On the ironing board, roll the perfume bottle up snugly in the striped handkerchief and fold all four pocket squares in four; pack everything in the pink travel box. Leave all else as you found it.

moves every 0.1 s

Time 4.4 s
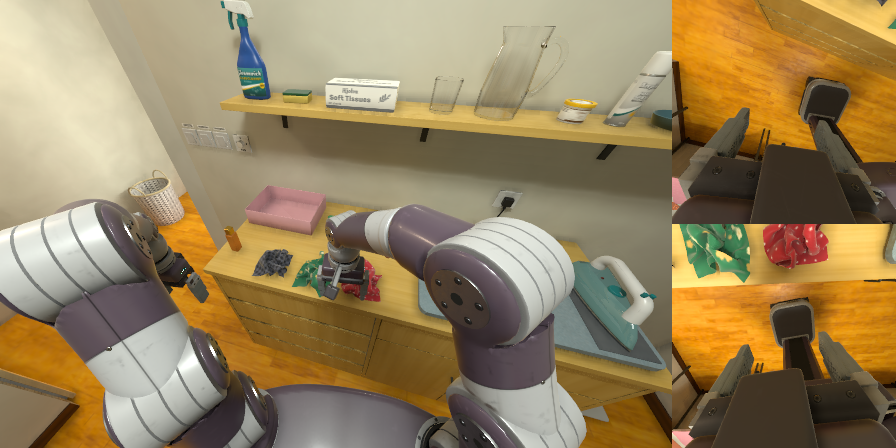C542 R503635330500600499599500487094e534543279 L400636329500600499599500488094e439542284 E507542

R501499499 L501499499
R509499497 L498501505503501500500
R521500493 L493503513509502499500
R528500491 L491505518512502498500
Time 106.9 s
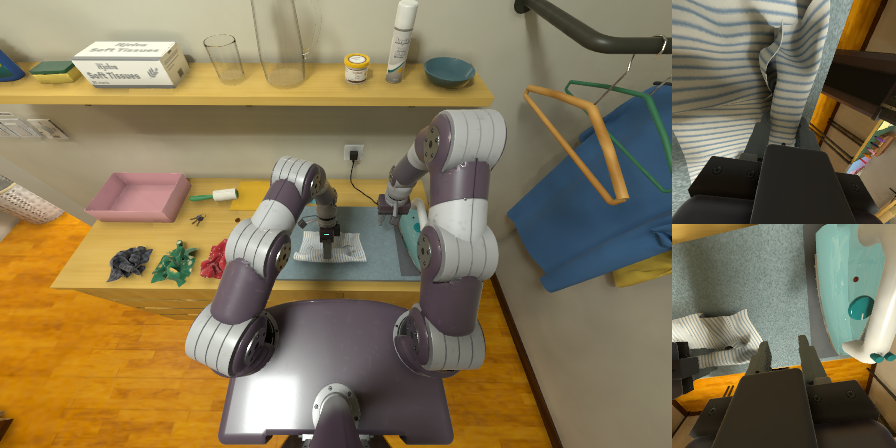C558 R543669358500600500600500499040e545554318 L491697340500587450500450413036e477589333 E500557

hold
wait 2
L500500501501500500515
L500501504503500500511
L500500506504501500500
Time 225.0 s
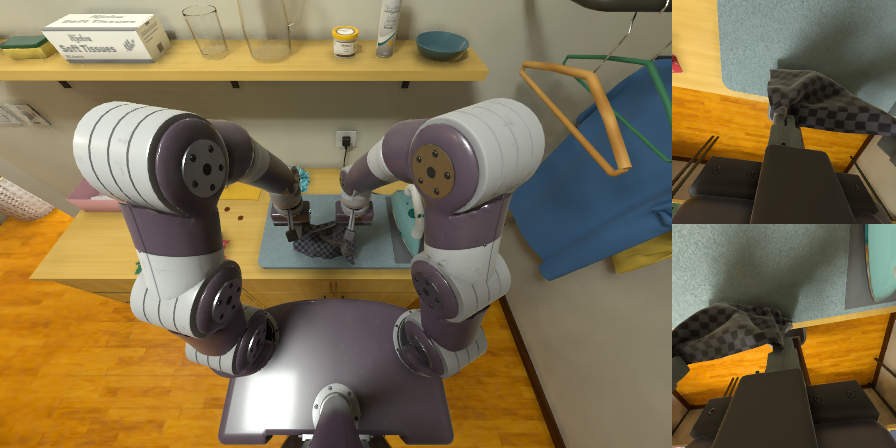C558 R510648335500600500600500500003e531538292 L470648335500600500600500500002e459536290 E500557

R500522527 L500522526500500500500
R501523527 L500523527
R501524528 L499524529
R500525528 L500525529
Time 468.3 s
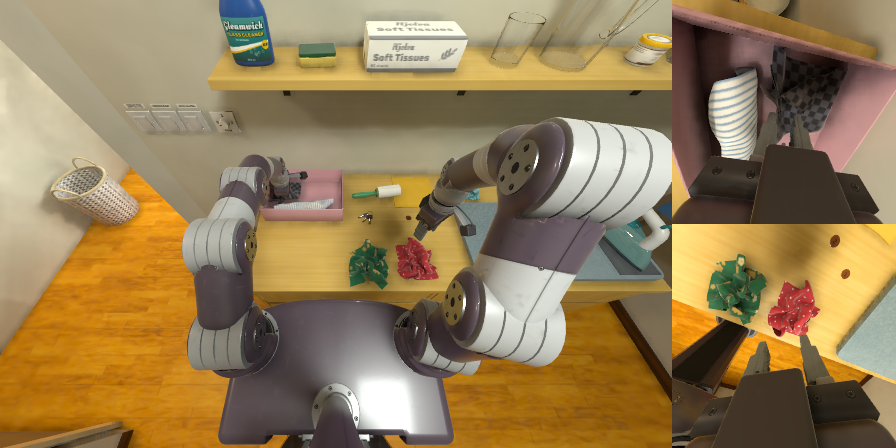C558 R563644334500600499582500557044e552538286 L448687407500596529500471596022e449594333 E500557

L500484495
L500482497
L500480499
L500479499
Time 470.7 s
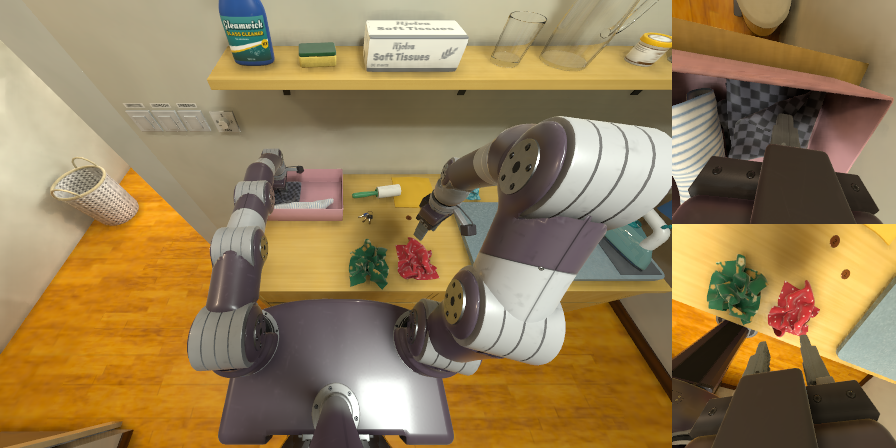C558 R563644334500600500582500557044e552537286 L441694418496597522501478598000e447613341 E500557

hold
hold
L501500499
L501501499
L501501498
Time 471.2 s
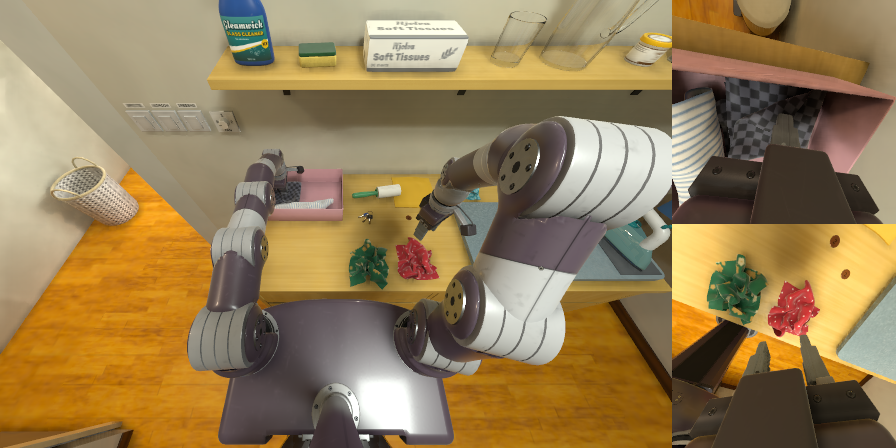C558 R563644334500600499582500557044e552537286 L442694419496597522501478598000e447614341 E500557

hold
L501500498
hold
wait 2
L499500498
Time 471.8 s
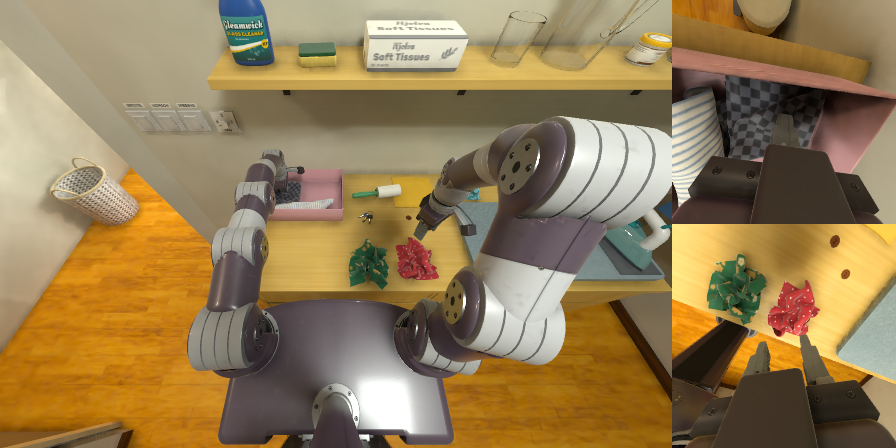C558 R563644334500600499582500557044e552537286 L442695418496597522501478598000e447614341 E500557

hold
L500500498
L500500499
hold
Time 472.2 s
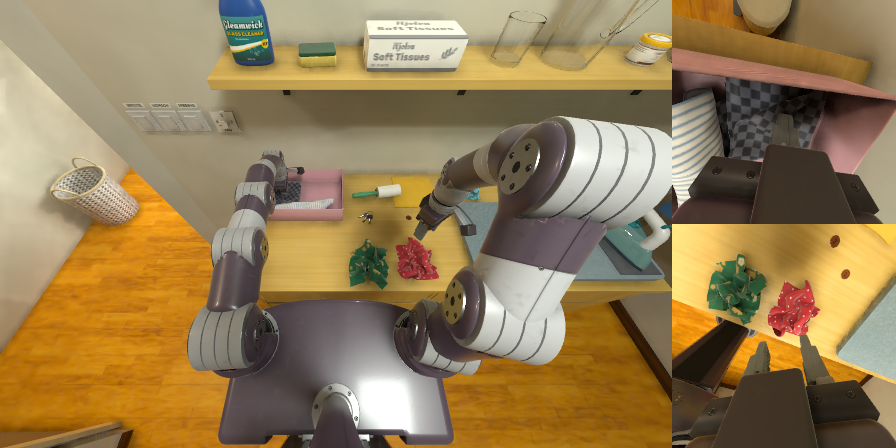C558 R563644334500600499582500557044e552537286 L442695418496597522501478598000e447614341 E500557

hold
L500499498
L500500498
hold
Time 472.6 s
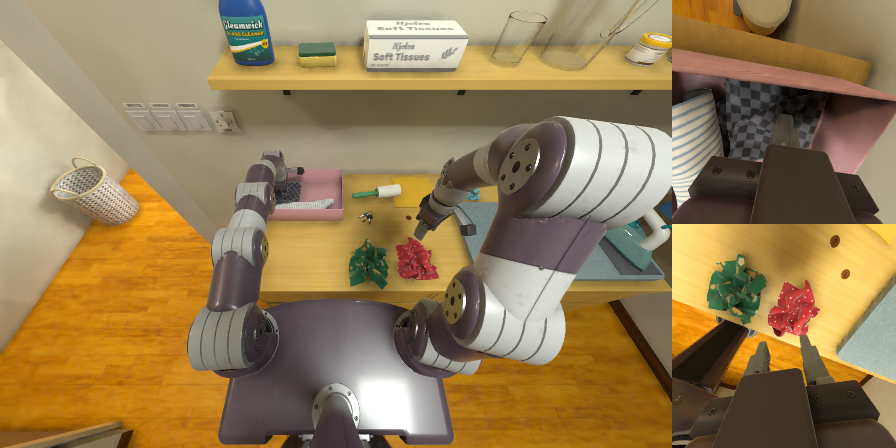C558 R563644334500600499582500557044e552537286 L442695418496597522501478598000e447615341 E500557

L500500499
hold
L500500498
hold
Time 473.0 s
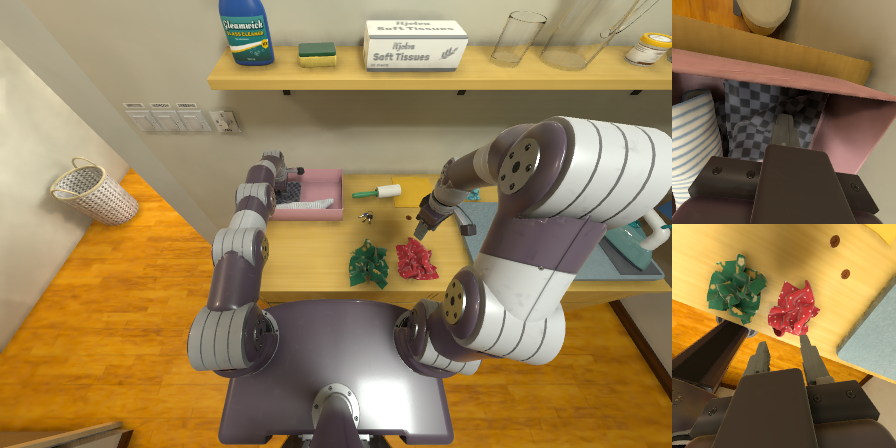C558 R563644334500600499582500557044e552537286 L442696418496597522501478598000e447615341 E500557

L500500498
hold
hold
L500500499
hold
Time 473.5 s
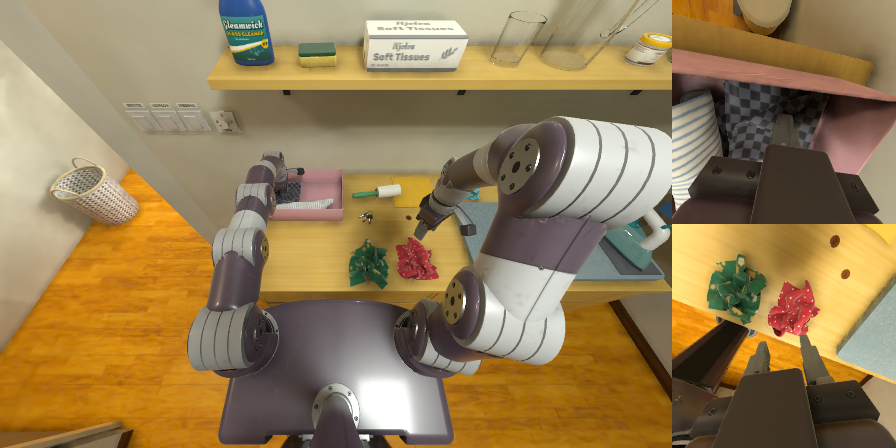C558 R563644334500600499582500557044e552537286 L442696419496597522501478598000e447616341 E500557

L500500498
L500500498
hold
L500500498
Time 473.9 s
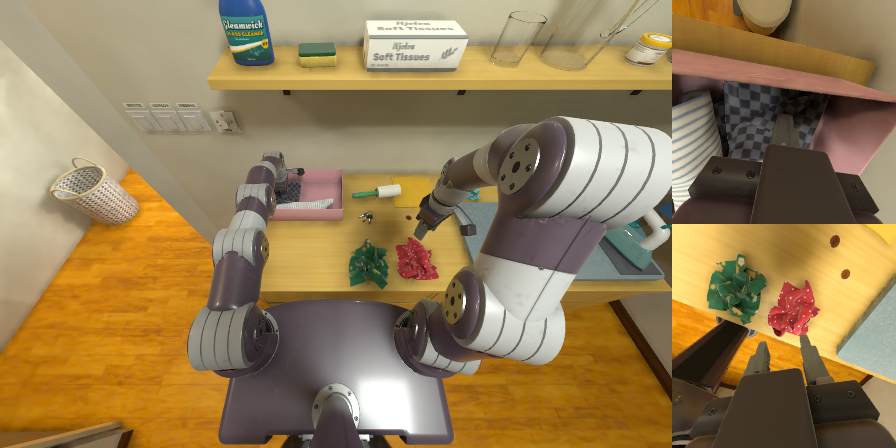C558 R563644334500600499582500557044e552537286 L442697418496597522501478598000e447616341 E500557

hold
L500500498
hold
L500499498
hold
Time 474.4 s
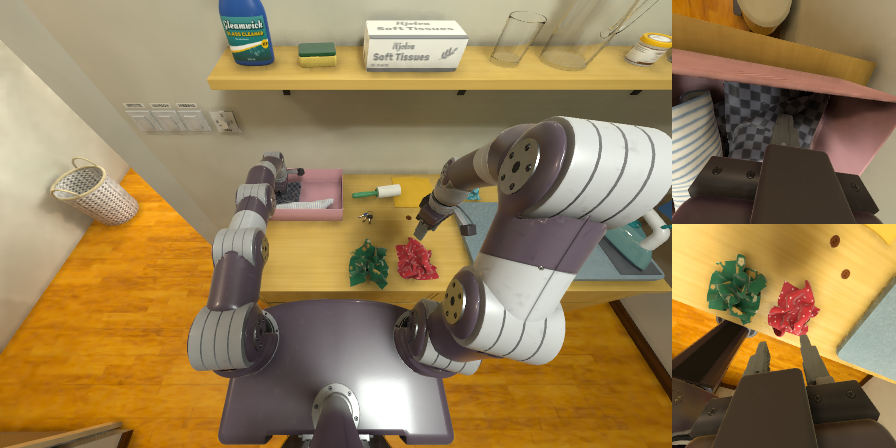C558 R563644334500600499582500557044e552537286 L442697418496597522501478598000e447616341 E500557

hold
L500499499
hold
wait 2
L498499498
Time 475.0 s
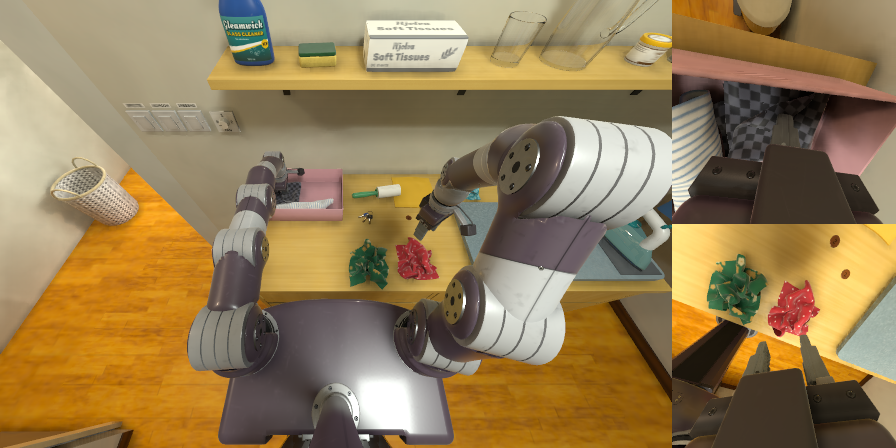C558 R563644334500600499582500557044e552537286 L442697418496597522501478598000e447616341 E500557

L496499496
L495499495
L495499495e497490502
L495499495
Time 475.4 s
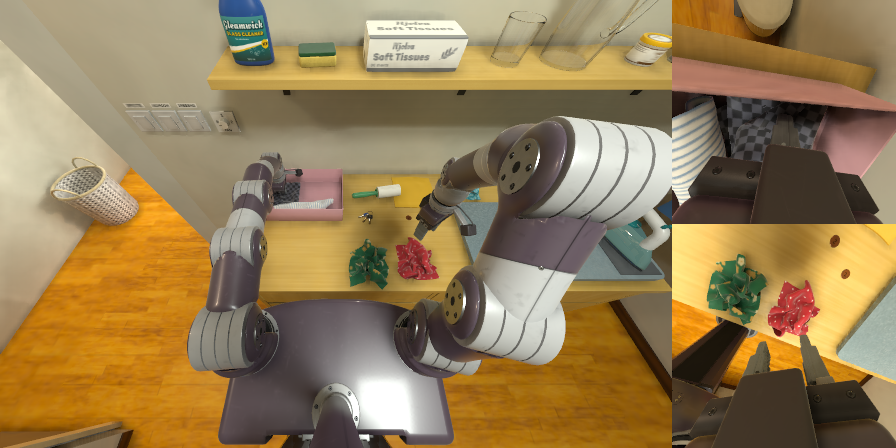C558 R563644334500600499582500557044e552538286 L440697417496597522501478598000e446613341 E500557

L495499495
L495499495
L495499495
L495500494
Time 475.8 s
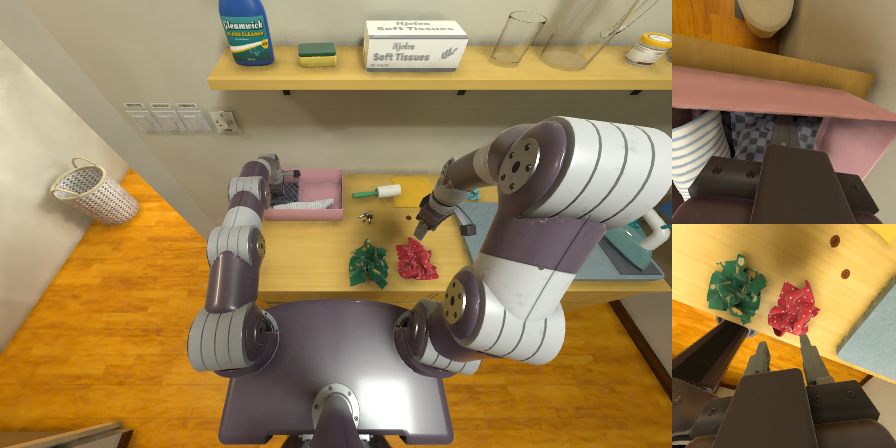C558 R563644334500600499582500557044e552538286 L438697415496597522501478598000e445610341 E500557

L495499495
L495499495
L496499495
L496499495
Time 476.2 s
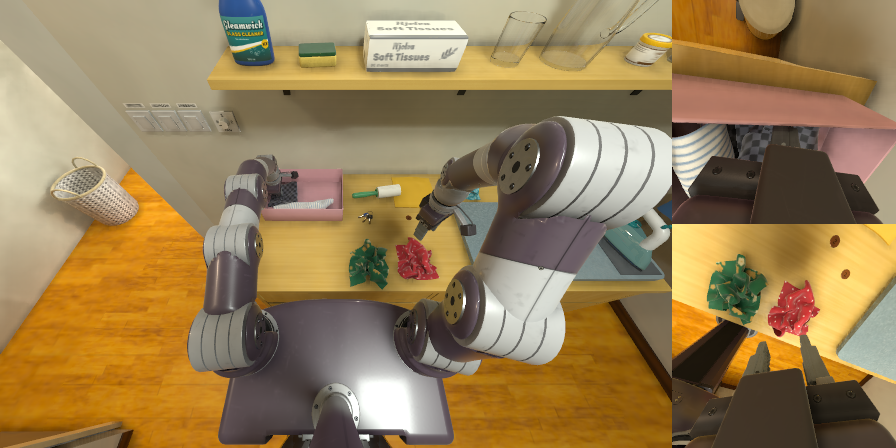C558 R563644334500600499582500557044e552538286 L436697414497597522501478598000e443607341 E500557

L495500495
L495499495
L495499495
L496500496
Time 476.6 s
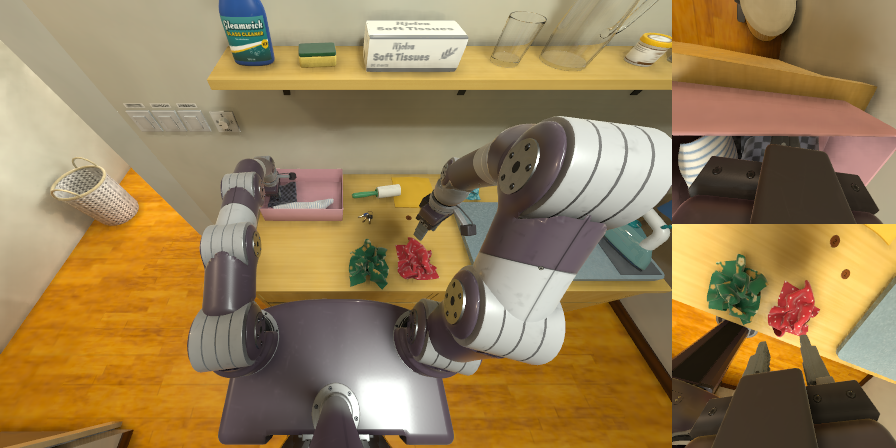C558 R563644334500600499582500557044e552538286 L434697412497597522501478598000e442605340 E500557

hold
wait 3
L501499500
L503499501
L504499502
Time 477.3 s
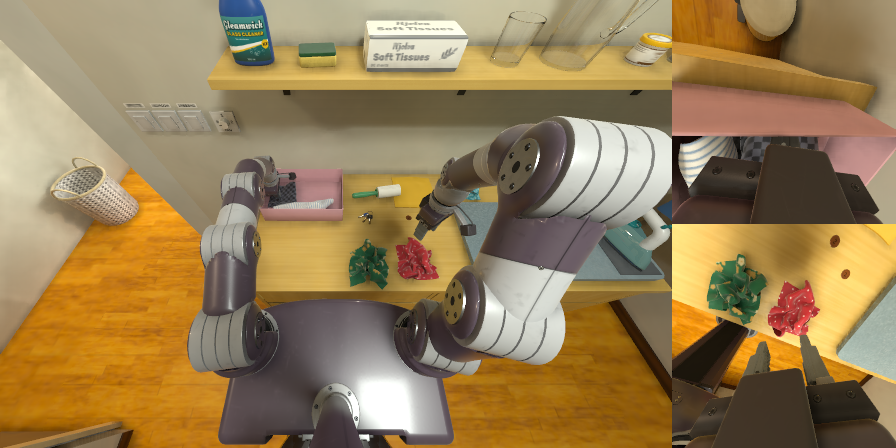C558 R563644334500600499582500557044e552538286 L434697413496598522501478598000e442605340 E500557

L505500502
L505500502
L505499502
L505499503
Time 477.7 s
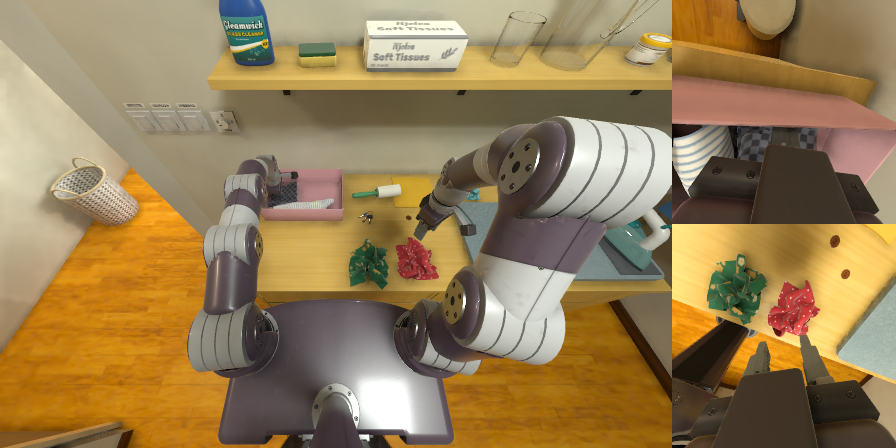C558 R563644334500600500582500557044e552537286 L436697414496598522501478598000e444607341 E500557

L506499503
L505499502
L505499502
L505499502
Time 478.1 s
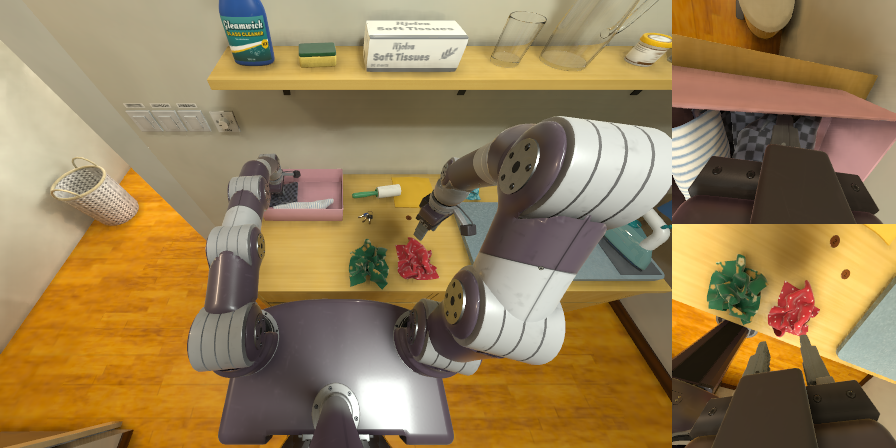C558 R563644334500600499582500557044e552538286 L438697415496598522501478598000e445609341 E500557

L505499502
L505499502
L505500502
L505499502
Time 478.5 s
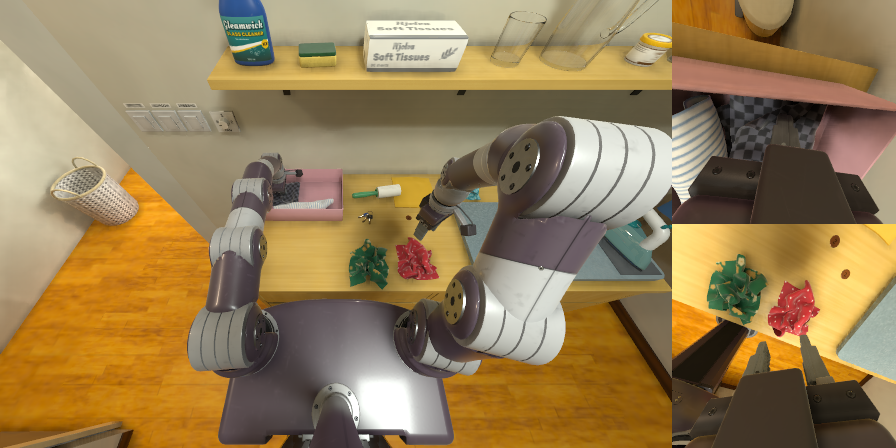C558 R563644334500600499582500557044e552537286 L440697417496598522501478598000e446612341 E500557

L505499502
L505500502
L504499502
hold
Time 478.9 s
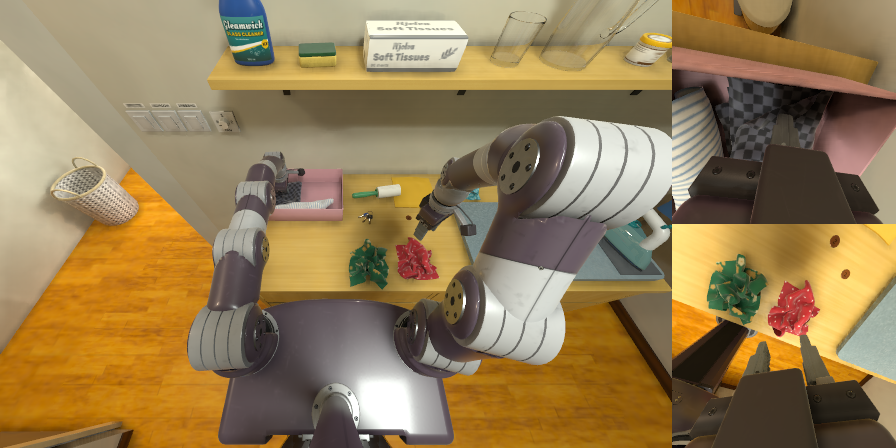C558 R563644334500600499582500557044e552537286 L442697418496598522501478598000e447614341 E500557

L501500499
hold
L500499499
hold
hold
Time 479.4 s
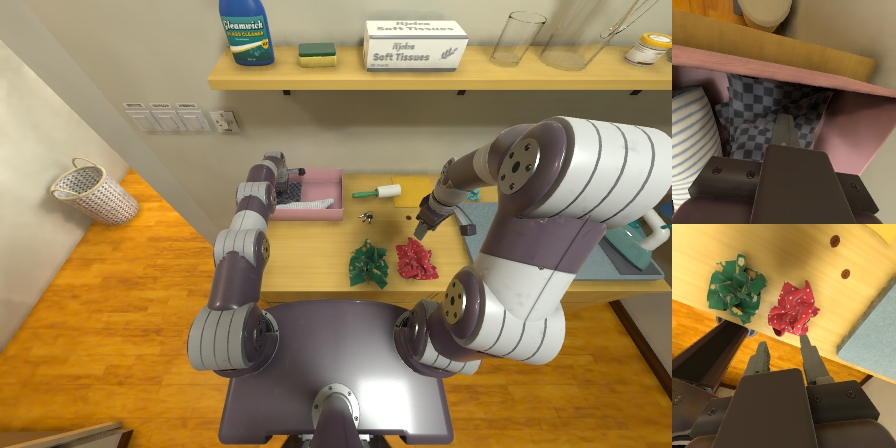C558 R563644334500600499582500557044e552538286 L443697418496598522501478598000e447615341 E500557

L500498499
L500497499
L500497499
L499496498
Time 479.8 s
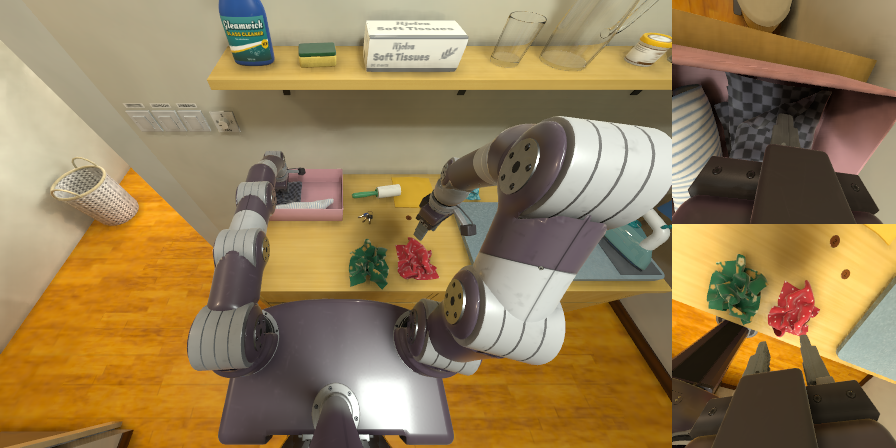C558 R563644334500600499582500557044e552537286 L443696418496598522501478598000e447614341 E500557

L497497497
L495498495
L494499494
L494498495
